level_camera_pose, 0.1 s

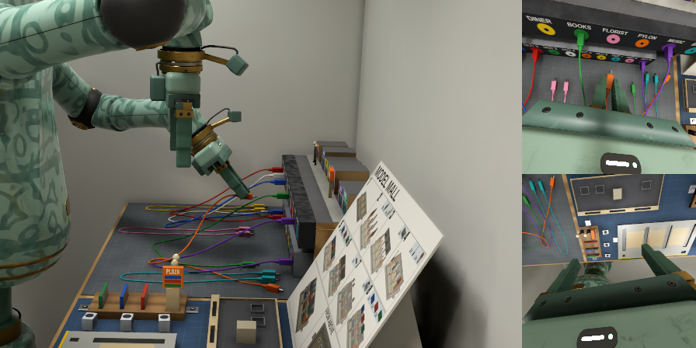R -115 240 1171, 0 100 0, 18 0 -98, 110. L -25 407 1585, 64 76 -6, -10 0 -99, 11. Base. Camera 539, 1 23 97, 100 -3 0
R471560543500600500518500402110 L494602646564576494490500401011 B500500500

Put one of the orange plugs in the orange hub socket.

L492602660565576499498501400000
